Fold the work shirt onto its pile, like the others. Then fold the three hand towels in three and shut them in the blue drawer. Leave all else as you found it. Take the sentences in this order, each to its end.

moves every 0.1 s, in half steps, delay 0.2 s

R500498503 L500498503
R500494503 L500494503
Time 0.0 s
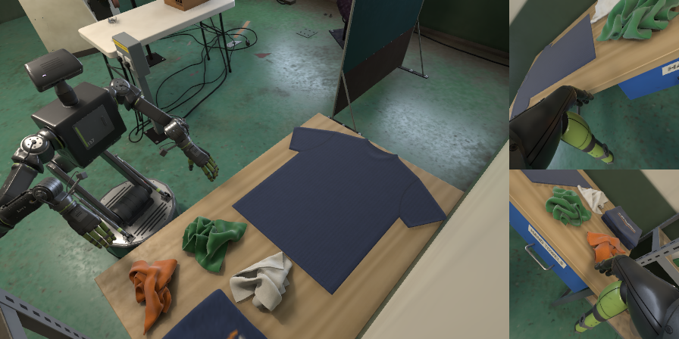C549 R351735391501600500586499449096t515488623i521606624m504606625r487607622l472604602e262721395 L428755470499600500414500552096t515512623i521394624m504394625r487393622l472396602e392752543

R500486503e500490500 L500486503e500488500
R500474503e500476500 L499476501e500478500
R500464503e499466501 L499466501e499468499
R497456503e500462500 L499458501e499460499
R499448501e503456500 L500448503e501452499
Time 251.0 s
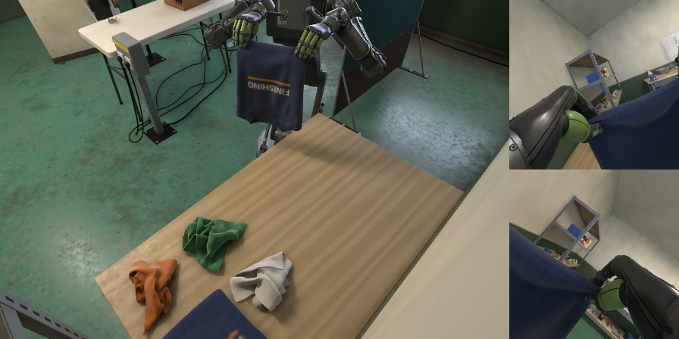C549 R482644534465569437473428436003t516535625i522552626m508553627r487548622l472549609e446669606 L530644514441565452527572564003t515466625i522448626m502449626r488452622l473451610e618686559

B501498501
hold
B501498501
hold
hold
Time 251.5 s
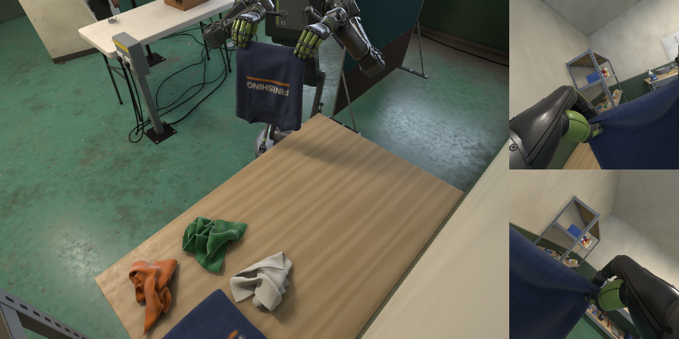C549 R481644534465569436474428436003t516535625i522552626m508553627r487548622l472549609e445669606 L530644514442565451527572564003t515466625i522448626m502449626r488452622l473451610e617686560

hold
hold
hold
B501499500
hold
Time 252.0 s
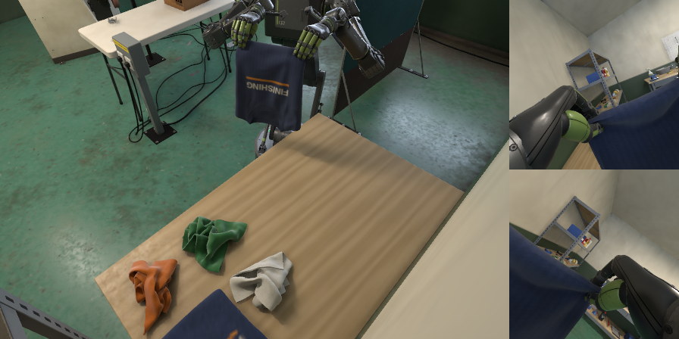C549 R481644534465569436474428436003t516535625i522552626m508553627r487548622l472549609e444669606 L529644514442565451527572564003t515466625i522448626m502449626r488452622l473451610e616686560

B501499501
B501499502
B502498502
B502498501
B502498501
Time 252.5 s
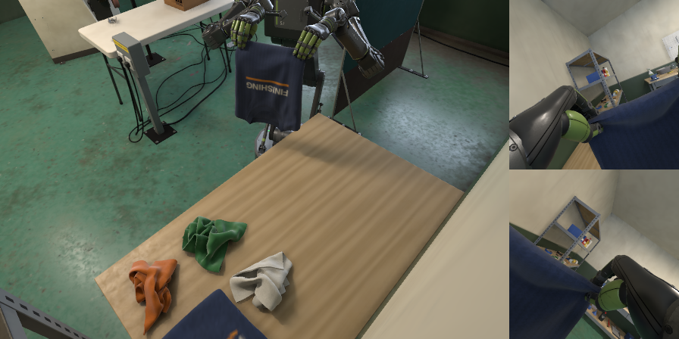C549 R481644533465569436474428436003t516535625i522552626m508553627r487548622l472549609e444669605 L529644513442565451527572564003t515466625i522448626m502449626r488452622l473451610e616686560

B502498502
B503497502
B503497502
B503497502
B503497502
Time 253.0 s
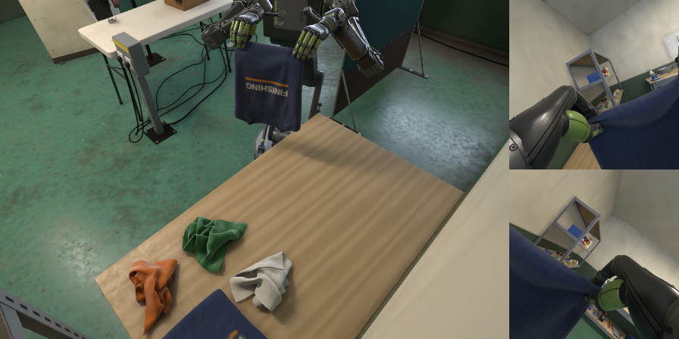C549 R480644532466569436474428436003t516535625i522552626m508553627r487548622l472549609e443669604 L528644513442565451526572564003t515466625i522448626m502449626r488452622l473451610e615686559

B503497502
B503497503
B504496503
B504496503
B504496503
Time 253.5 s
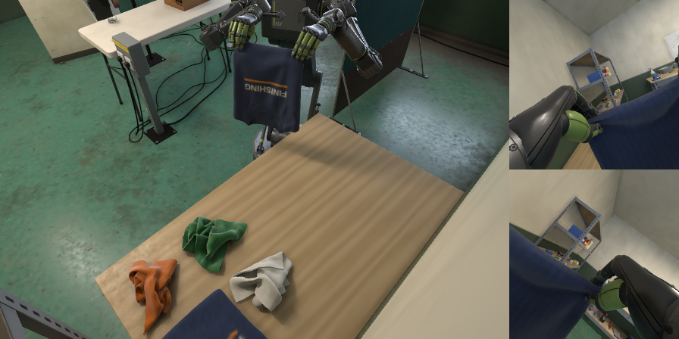C549 R479644530466569436475428436003t516535625i522552626m508553627r487548622l472549609e441669602 L528644512442565450526572564003t515466625i522448626m502449626r488452622l473451610e614686559

B505495503
B505495504
B505495504
B505495504
B505495504
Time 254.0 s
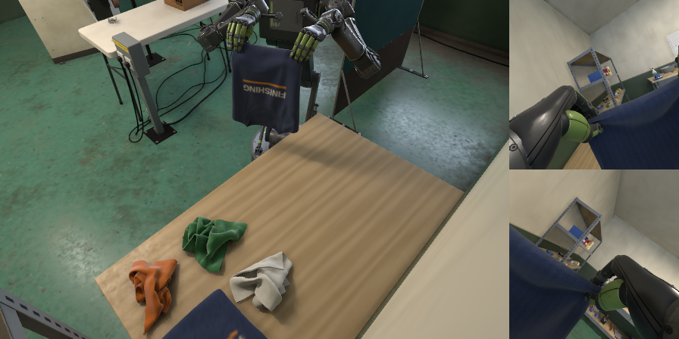C549 R477644528467569435476428435003t516535625i522552626m508553627r487548622l472549609e438669600 L526644510443565450525572565003t515466625i522448626m502449626r488452622l473451610e612686559

B505495504
B506494504
B506494504
B506494505
B506494505
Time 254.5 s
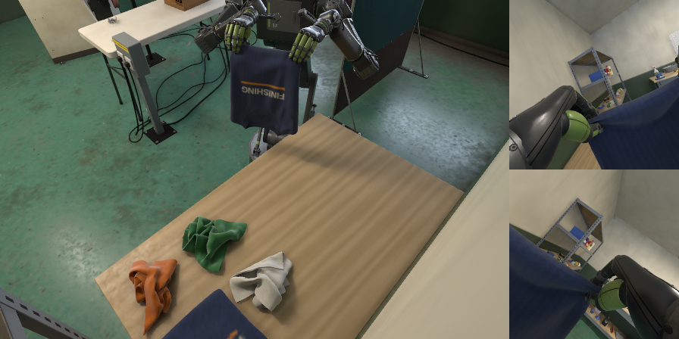C549 R476644526468569435477428435003t516535625i522552626m508553627r487548622l472549609e436669597 L525644508444565449524572565003t515466625i522448626m502449626r488452622l473451610e610686558

B507493505
B507493505
B507493505
B507493505
B507493505
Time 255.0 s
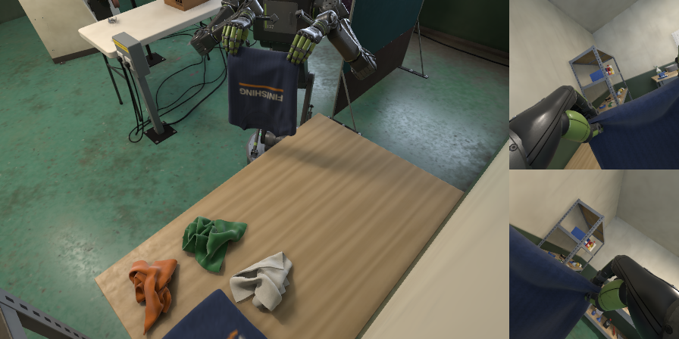C549 R473644522469569434478428435003t516535625i522552626m508553627r487548622l472549609e432669593 L523644506445565448523572566003t515466625i522448626m502449626r488452622l473451610e607686557

B507493506
B508493506
B508492506
B508492506
B508492506
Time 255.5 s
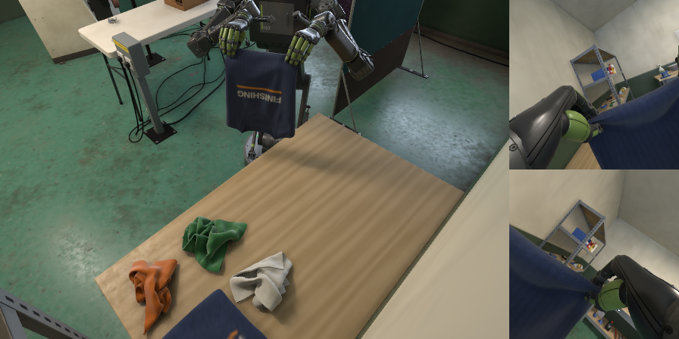C549 R471644519471569434479428434003t516535625i522552626m508553627r487548622l472549609e428669588 L521644503446565446521572566003t515466625i522448626m502449626r488452622l473451610e604686557

B508492506
B508491506
B509491507
B509491507
B509491507
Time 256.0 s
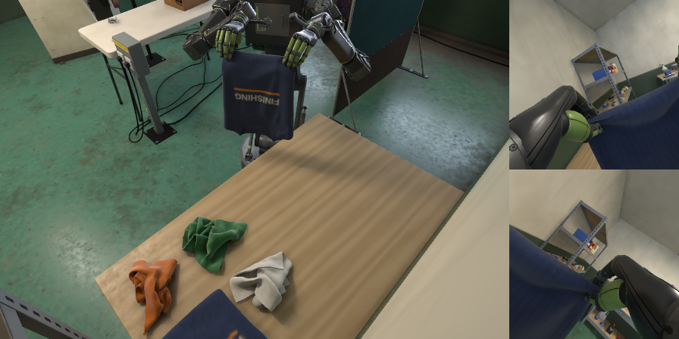C549 R468644515472569433481428434003t516535625i522552626m508553627r487548622l472549609e424669583 L519644500447565445520572566003t515466625i522448626m502449626r488452622l473451610e600686556

B509491507
B510491507
B510491507
B509490507
B509490507
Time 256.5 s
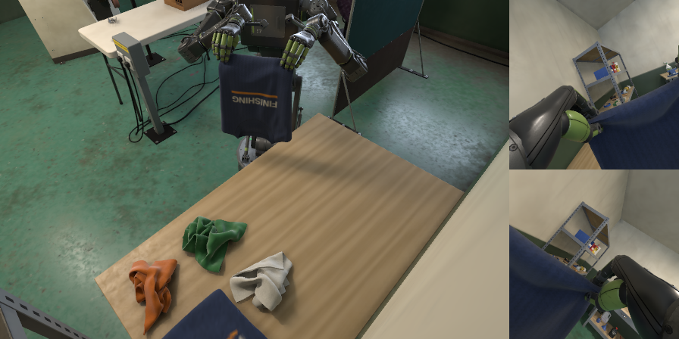C549 R466644510474569432483428433003t517535625i522552626m508553627r487548622l472549609e420669577 L516644497449565444518572567003t515466625i522448626m502449626r488452622l473451610e597686554

B510490507
B511490508
B510490508
B510490508
B511490508
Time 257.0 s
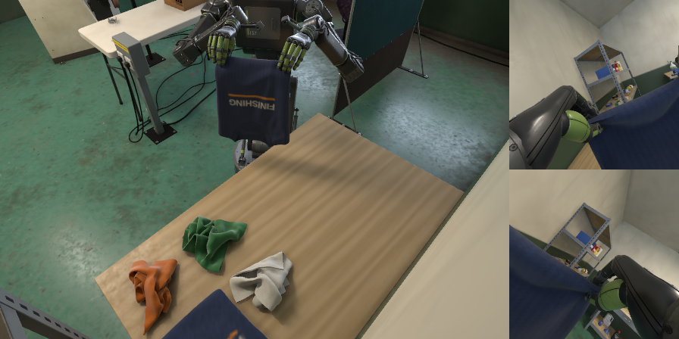C549 R463644505476569431485428433003t517535625i522552626m508553627r487548622l472549609e415669571 L514644493450565442516572567003t515466625i522448626m502449626r488452622l473451610e592686553

B511489508
B511489508
B511489508
B511489508
B511489508
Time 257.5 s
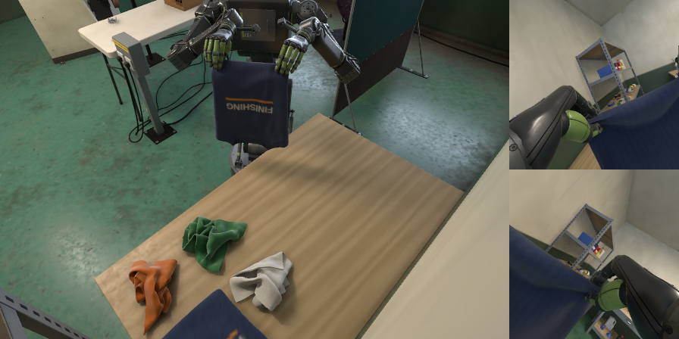C549 R460644499478569431487428432003t517535625i522552626m508553627r487548622l472549609e410669564 L511644489452565441514572568003t515466625i522448626m502449626r488452622l473451610e588686551

B511489509
B511489509
B511489509
B512489508
B512488508
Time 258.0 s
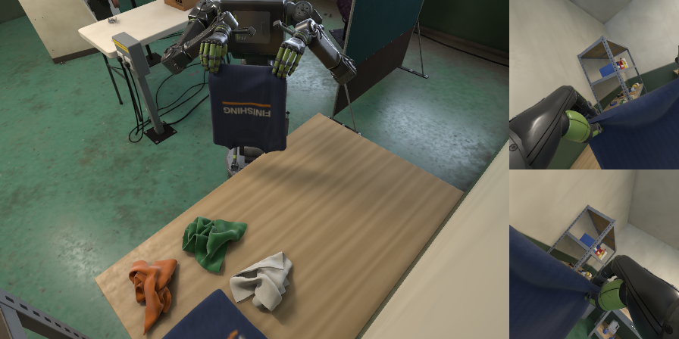C549 R457644493480569430489428432003t517535625i522552626m508553627r487548622l472549609e406669556 L509644485454565439512572568003t515466625i522448626m502449626r488452622l473451610e584686549

B512488509
B512488509
B512488509
B512488509
B512488509
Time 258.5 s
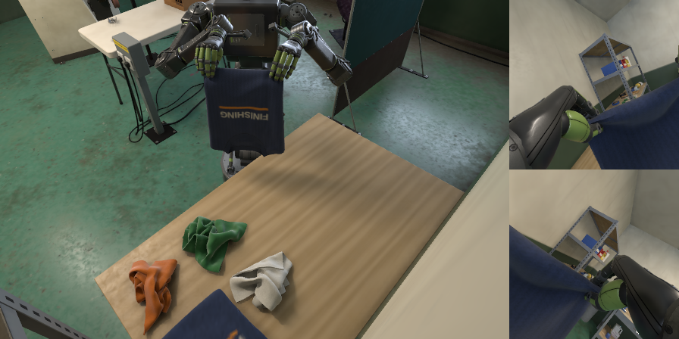C549 R454644487483569430491428432003t517535625i522552626m508553627r487548622l472549609e401669548 L506644480456565438510572569003t515466625i522448626m502449626r488452622l473451610e579686547

B512488509
B512488509
B512488509
B512488510
B513488510
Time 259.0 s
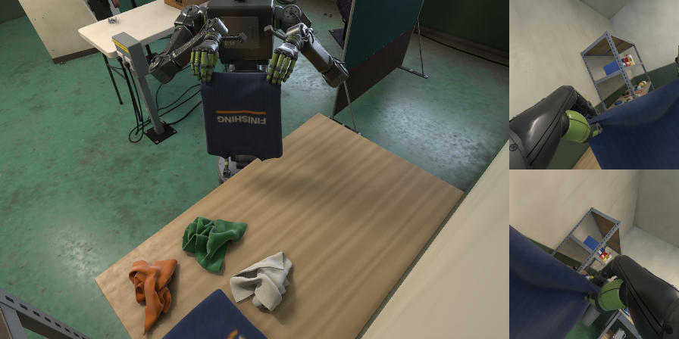C549 R452644480485569429493428431003t517535625i522552626m508553627r487548622l472549609e396669540 L504644475458565437507572569003t515466625i522448626m502449626r488452622l473451610e574686545

B513488509
B513487509
B512487510
B512488510
B513488509
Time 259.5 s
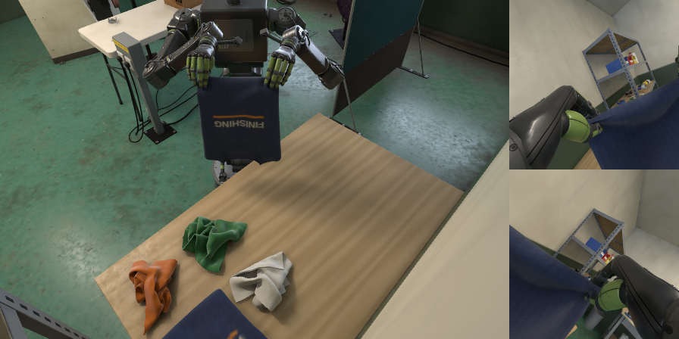C549 R450644473487569428496428431003t517535625i522553626m508553627r487548622l472549609e392669531 L502644470460565435505572569003t515466625i522448626m502449626r488452622l473451610e570686542

B513487509
B513487510
B513487510
B513487510
B513488509
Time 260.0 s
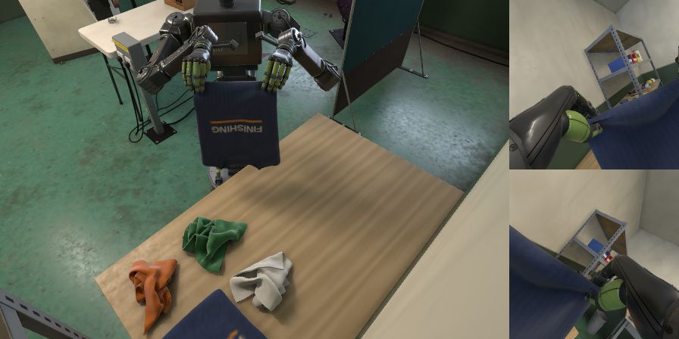C549 R447644466490569428498428431003t517535625i522553626m508553627r487548622l472549609e387669522 L500644465463565434502572569003t515466625i522448626m502449626r488452622l473451610e565686539

B513488509
B513487510
B513487510
B513487510
B512487509
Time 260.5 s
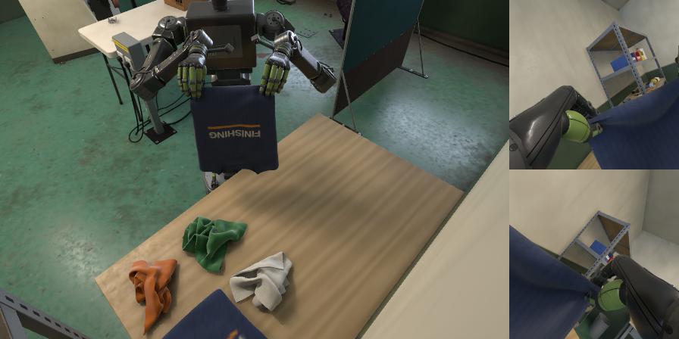C549 R446644459493569428501428431003t517535625i522553626m508553627r487548622l472549609e383669512 L498644459465565432500572569003t515466625i522448626m502449626r488452622l473451610e560686536

B512487510
B513488510
B513487510
B513487509
B513487509
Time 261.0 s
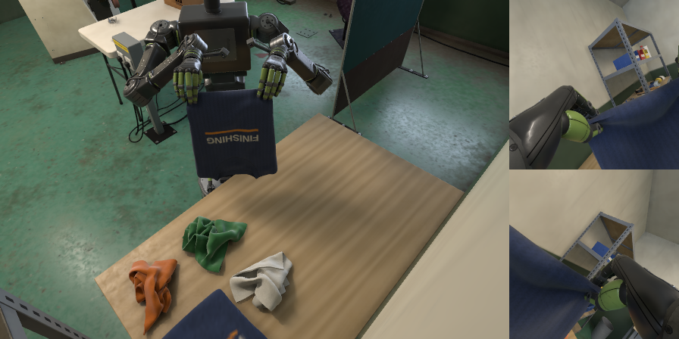C549 R444644452495569427503428431003t517535625i522553626m508553627r487548622l472549609e380669502 L496644454468565431497572569003t515466625i522448626m502449626r488452622l473451610e556686533

B513488510
B513488510
B513487510
B513487509
B513487509
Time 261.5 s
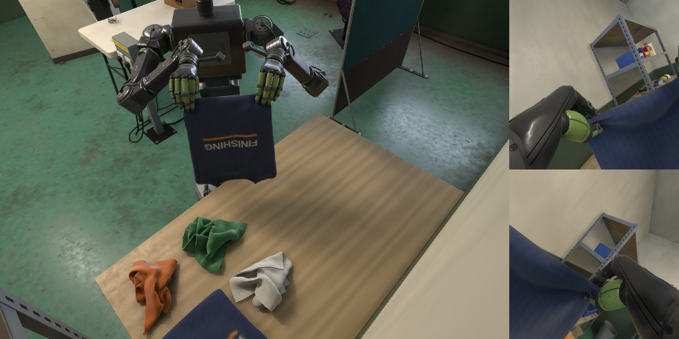C549 R442644444498569427506428431003t517535625i522553626m508553627r487548622l472549609e377669493 L494644448470565430495572569003t515466625i522448626m502449626r488452622l473451610e551686530

B512488509
B512488510
B513488510
B513487510
B512487509
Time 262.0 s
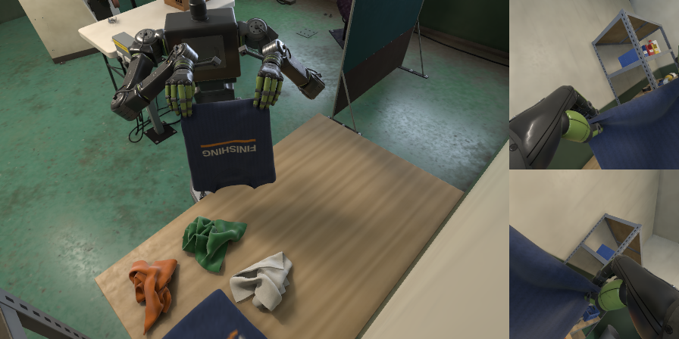C549 R441644437501569427508428432003t517535625i522553626m508553627r487548622l472549609e374669483 L493644443473565429492572569003t515466625i522448626m502449626r487452622l473451610e547686526

B512488509
B513488509
B513488509
B512488509
B512488509
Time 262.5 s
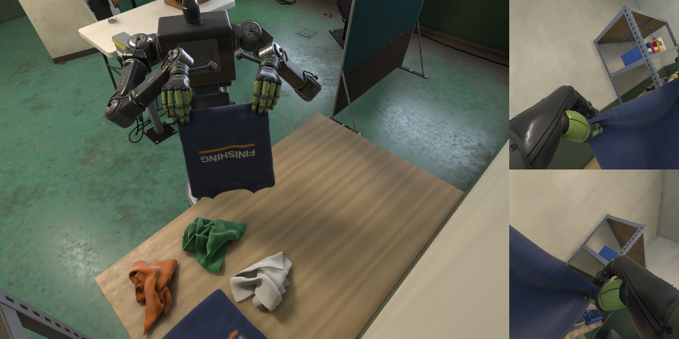C549 R440644429503569427511428432003t517535625i522553626m508553627r487548622l472549609e371669473 L492644438475565428490572569003t514466625i522448626m502449626r487452622l473451610e543686522

B512488509
B512488509
B512488509
B512488509
B511489509
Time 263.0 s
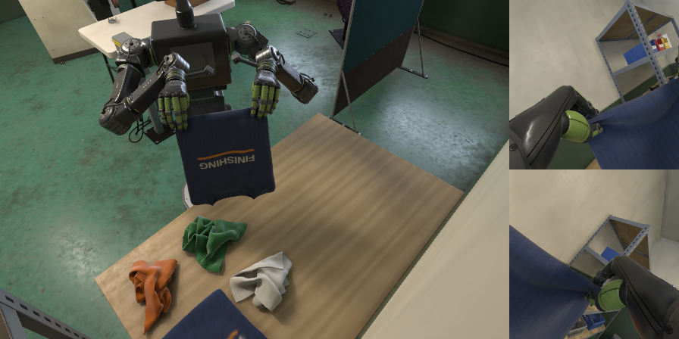C549 R440644422506569428513428432003t517535625i522553626m508553627r487548622l472549609e369669464 L491644432478565427487572568003t514466625i522448626m502449626r487452622l473451610e539686519

B511489509
B511489508
B512489508
B512489508
B511488509
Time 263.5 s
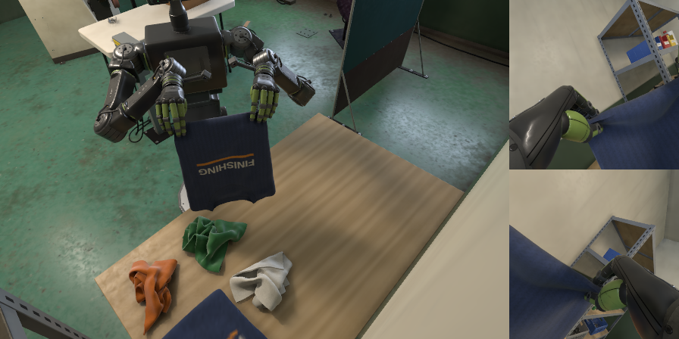C549 R439644416508569428515428433003t517535625i522553626m508553627r487548622l472549609e368669455 L490644427480565427485572568003t514466625i522448626m502449626r487452622l473451610e535686515

B511489509
B511489508
B511489508
B510489508
B510490508
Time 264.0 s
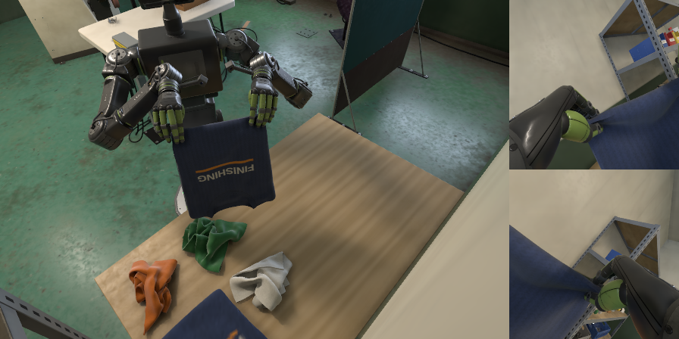C549 R439644409510569428517428433003t517535625i522553626m508553627r487548622l472549609e366669446 L489644422482565426483572567003t514466625i522448626m502449626r487452622l473451610e532686511

B510490508
B511490508
B510490507
B510490507
B510490507
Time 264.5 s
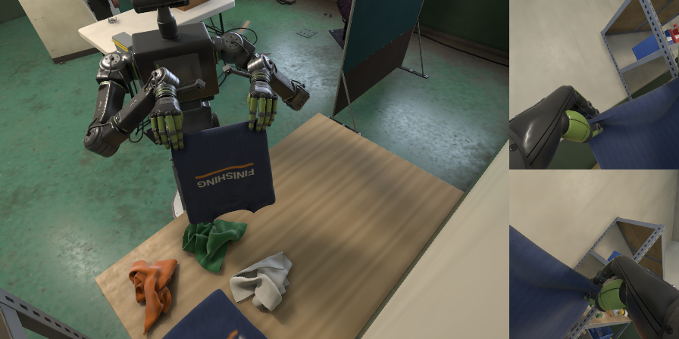C549 R439644403512569428519428434003t517535625i522553626m508553627r487548622l472549609e365669437 L489644418485565425481572567003t514466625i522448626m502449626r487452622l473451610e529686508

B510491508
B509491507
B509491507
B509491507
B509491507
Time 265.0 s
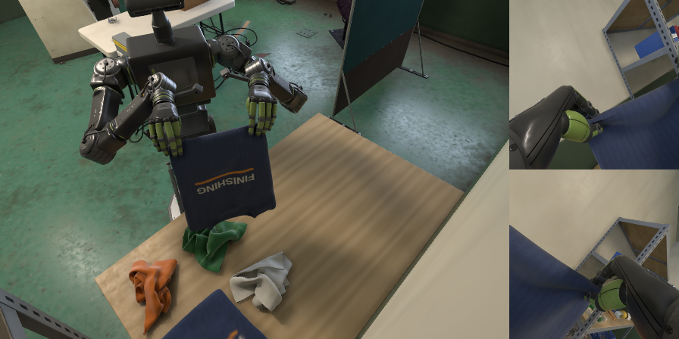C549 R440644397514569429521428434003t517535625i522553626m508553627r487548622l472549609e365669430 L489644413487565425479572566003t514466625i522448626m502449626r487452622l473451610e526686505

B509491506
B509491506
B509491507
B508492507
B508492506
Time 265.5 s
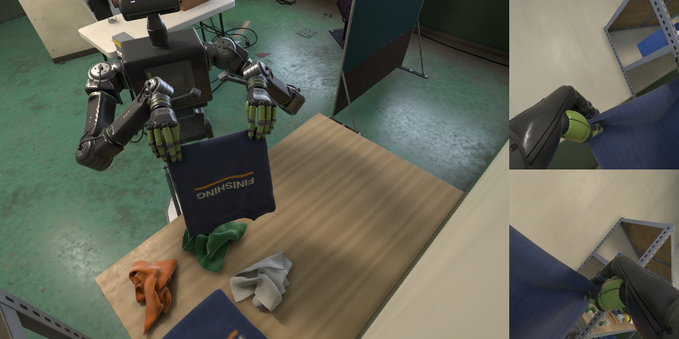C549 R440644392516569429523428435003t517535625i522553626m508553627r487548622l472549609e364669422 L489644409489565425478572566003t514466625i522448626m502449626r487452622l473451610e524686502

B508492506
B508492506
B507493506
B507493505
B507493505
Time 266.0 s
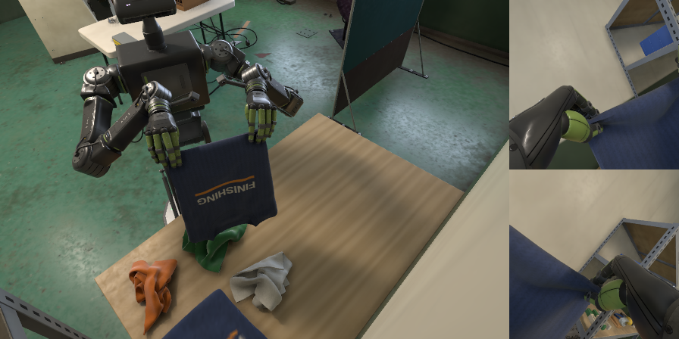C549 R440644387518569430524428435003t517535625i522553626m507553627r487548622l472549609e364669416 L489644406490565425476572565003t514466625i522448626m502449626r487452622l473451610e522686499

B507493505
B507493505
B507493505
B507493505
B506494505
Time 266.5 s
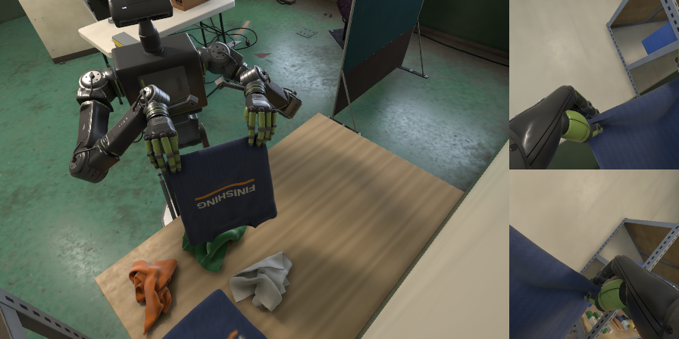C549 R441644383519569430526428436003t517535625i522553626m507552627r487548622l472549609e364669410 L489644403492565424475572565003t514466625i522448626m502449626r487452622l473451610e520686496

B506494505
B506494505
B506494504
B505495504
B505495504
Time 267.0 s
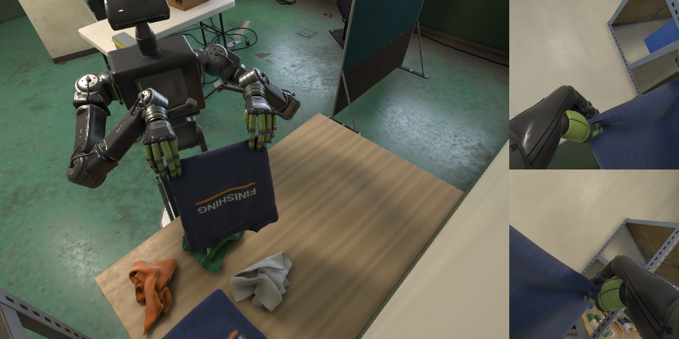C549 R441644380520569430527428436003t517535626i522553626m507552627r487548622l472549609e364669405 L489644400493565424474572564003t514466625i522448626m502449626r487452622l473451610e518686494

B505495504
B505495503
B505495503
B505496503
B504496504
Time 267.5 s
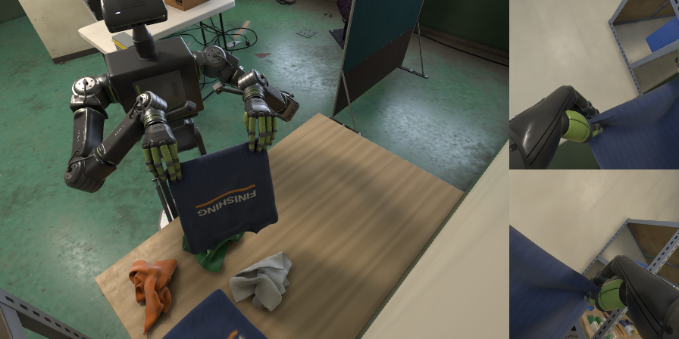C549 R442644377521569431528428437003t517535626i522553626m507552627r487548622l472549609e364669401 L489644398494565424473572564003t514466625i522448626m502449626r487452622l473451610e517686492

B504496503
B504496503
B504496503
B503497503
B503497502
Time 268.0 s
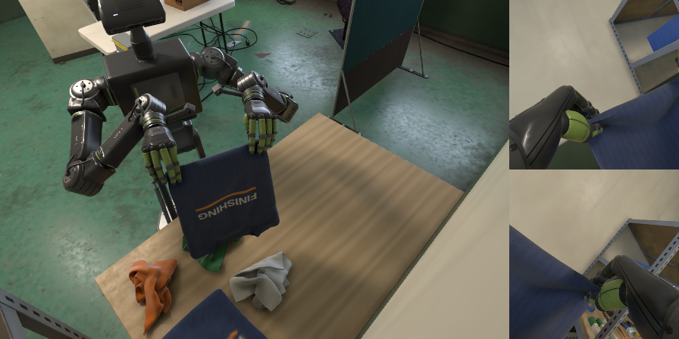C549 R442644374522569431528428437003t518535626i522553626m507552627r487548622l472549609e364669398 L490644396495565424472572563003t514466625i522448626m502449626r487452622l473451610e516686491

B503497502
B503497502
B502498502
B502498501
B502498501
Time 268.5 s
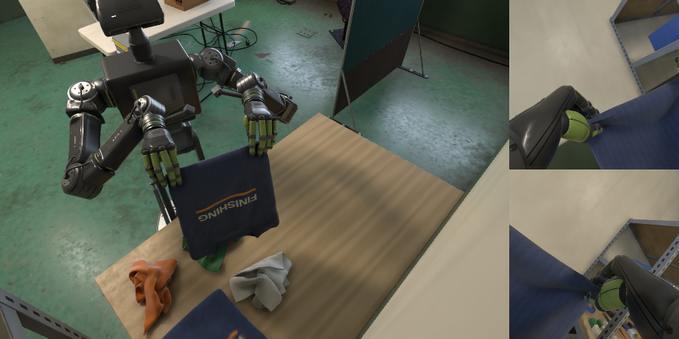C549 R442644372523569431529428437003t518535626i522553626m507552627r487548622l472549609e364669395 L490644394496565424471572563003t514466625i522448626m502449626r487452622l473451610e515686489

B502498501
B501498502
B501499501
B501499501
hold
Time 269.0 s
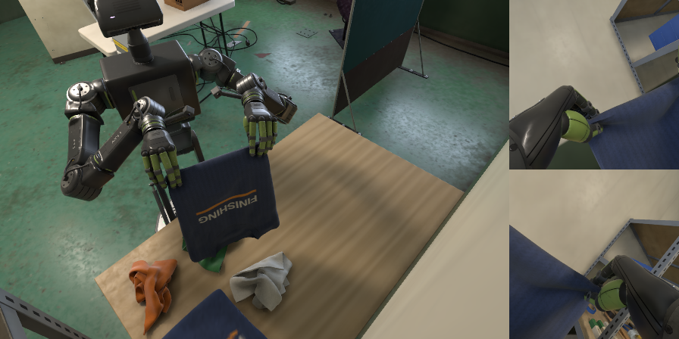C549 R443644371523569431529428437003t518535626i522553626m507552627r487548622l472549609e364669394 L490644393496565424471572563003t514466625i522448626m502449626r487452622l473451610e515686489

hold
B501500500
hold
hold
hold
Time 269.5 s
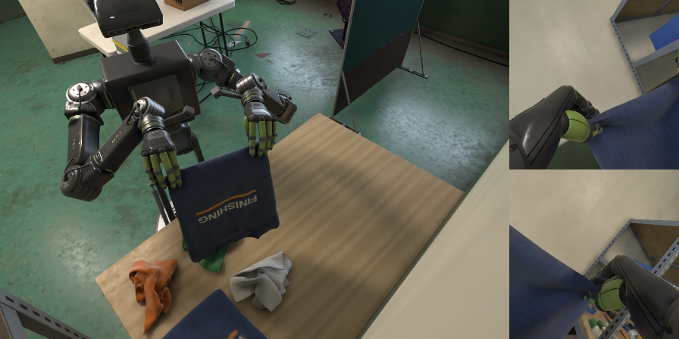C549 R443644371523569431529428438003t518535626i522553626m507552627r487548622l472549609e364669393 L490644393496565424471572563003t514466625i522448626m502449626r487452622l473451610e515686489

hold
hold
hold
L497498501
hold
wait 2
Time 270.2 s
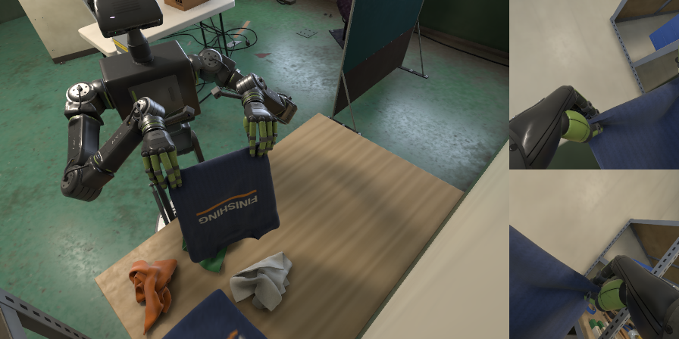C549 R443644371523569431529428438003t518535626i522553626m507552627r487548622l472549609e364669393 L490644393496565424471572563003t514466625i522448626m502449626r487452622l473451610e515686488

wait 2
B501500500
B502499501
B503498502
B505498502
B506498503
B507497503
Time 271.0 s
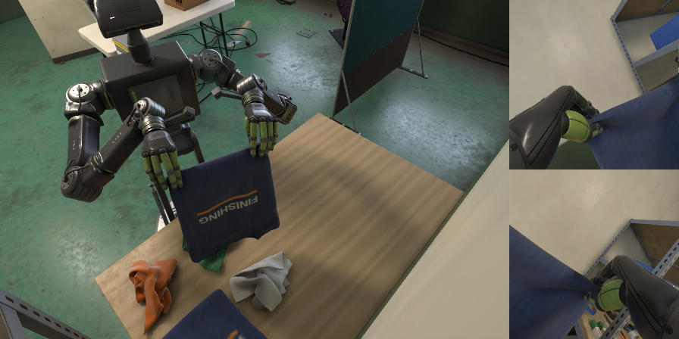C549 R443644370524569431530428438003t518535626i522553626m507552627r487548622l472549609e365669392 L490644393497565424471572563003t514466625i522448626m502449626r487452622l473451610e515686488

B507496504
B508496504
B509496505
B511496505
B512495505
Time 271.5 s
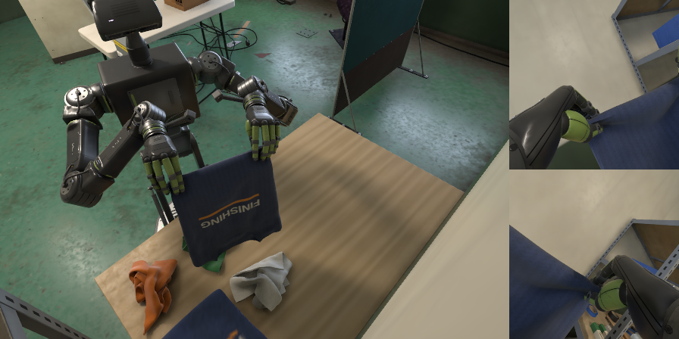C549 R445644367524569432530428438003t518535626i522553626m507552627r487548622l472549609e366669388 L492644389498565424470572563003t514466625i522448626m502449626r487452622l473451610e515686485

B512495506
B512494506
B513494506
B514494507
B515494507
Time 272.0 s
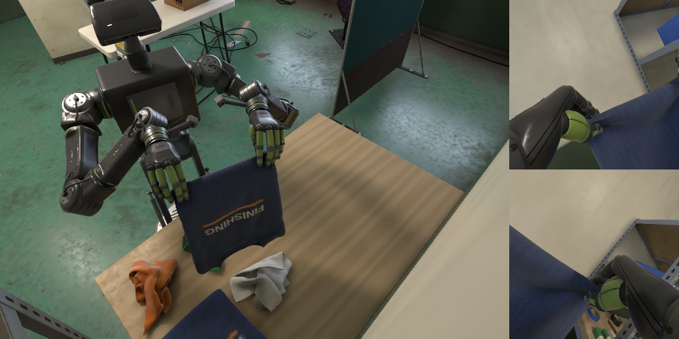C549 R448644361526569432532428439003t518535626i522553626m507552627r487548622l472549609e369669380 L494644384499565424469572562003t514466625i522448626m502449626r487452622l473451610e516686481

B515493507
B515493507
B515493508
B516494508
B516493508
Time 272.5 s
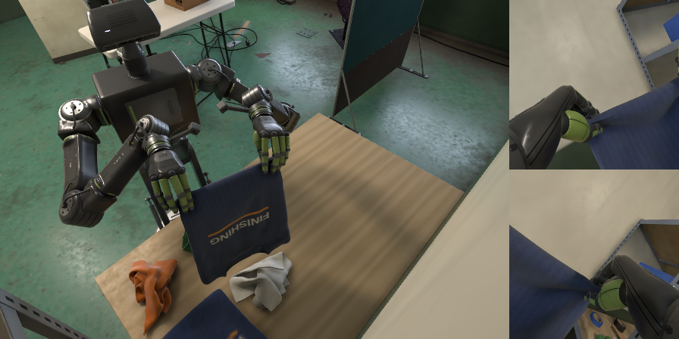C549 R452644353528569433533428440003t518535626i522553626m507552627r487548622l472549609e372669371 L498644378501565424467572561003t514466625i522448626m502449626r487452622l473451610e516686476

B516493507
B516493508
B515494508
B515493507
B515493507
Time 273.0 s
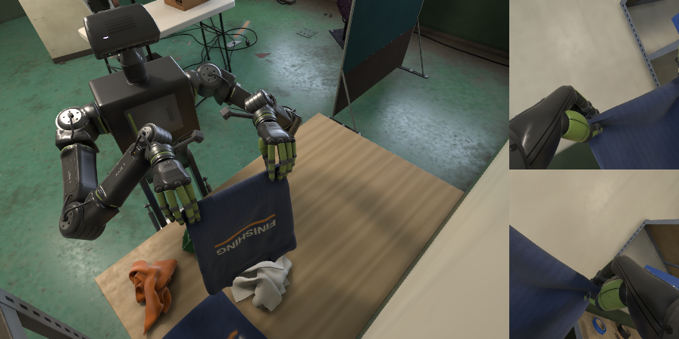C549 R457644346530569434535428441003t518535626i522553626m507552627r487548622l472549609e376669361 L502644372504565424465572560003t514466625i522448626m502449626r487452622l473451610e517686470

B515494507
B514494507
B513494506
B513494506
B512495506
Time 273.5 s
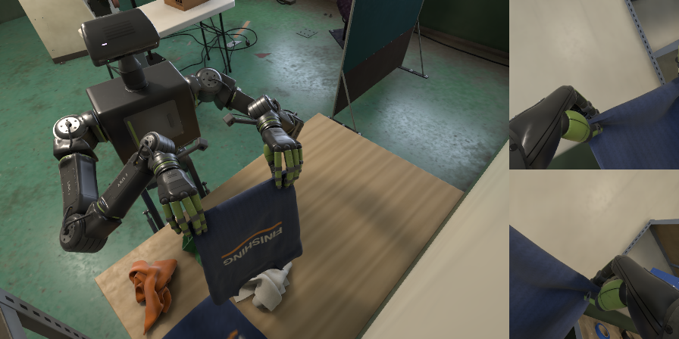C549 R461644339531569435537428442003t518535626i522553626m507552627r487548622l472549609e380669352 L505644366505565424464572559003t514466625i522448626m502449626r487452622l473451610e518686465

B511495506
B510496505
B510496505
B509496504
B508496504
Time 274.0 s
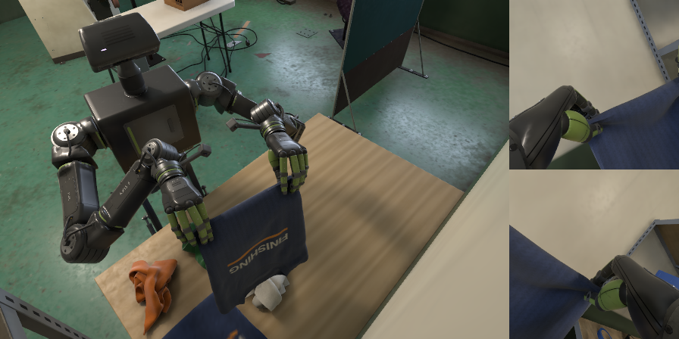C549 R465644334533569435538428442003t518535626i522553626m507552627r487548622l472549609e384669345 L508644362507565424462572558003t514466625i522448626m502449626r487452622l473451610e519686461

B506497503
B505498503
B504498502
B504498502
hold
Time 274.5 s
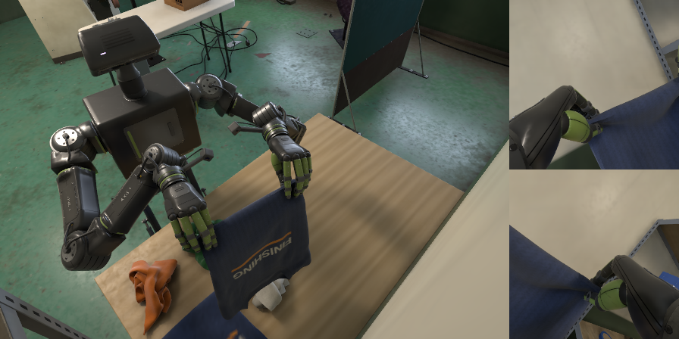C549 R467644331534569436539428443003t518535626i522553626m507552627r487548622l472549609e386669340 L510644360508565424462572558003t514466625i522448626m502449626r487452622l473451610e520686458

hold
hold
hold
hold
hold
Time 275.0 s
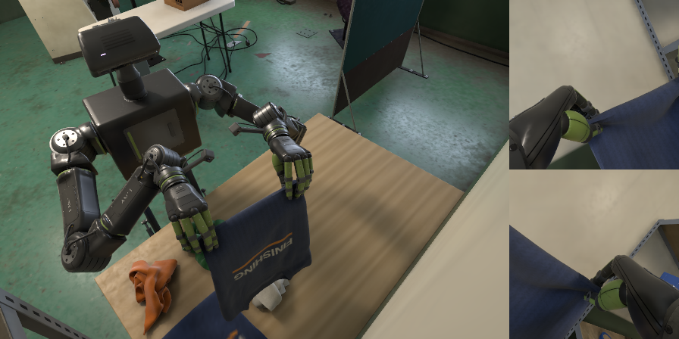C549 R467644330534569436539428443003t518535626i522553626m507552627r487548622l472549609e386669339 L510644359508565424462572558003t514466625i522448626m502449626r487452622l473451610e520686457

hold
hold
hold
hold
hold
hold
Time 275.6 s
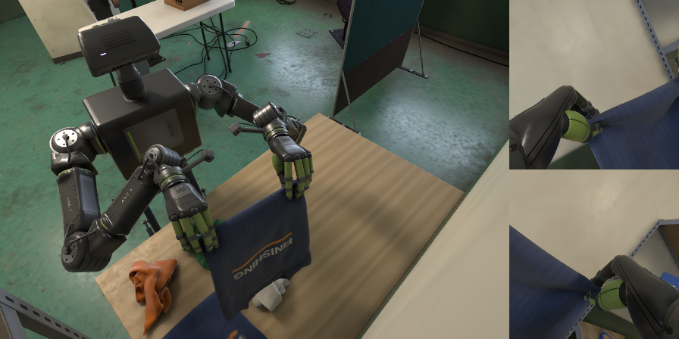C549 R467644330534569436539428443003t518535626i522553626m507552627r487548622l472549609e386669339 L510644359508565424462572558003t514466625i522448626m502449626r487452622l473451610e520686457

L497498501
R497498498 L497498498
R500498490 L497498493
R502498479 L497496486
R504498469498498499500 L499498477498498499500
R504500462 L498498472
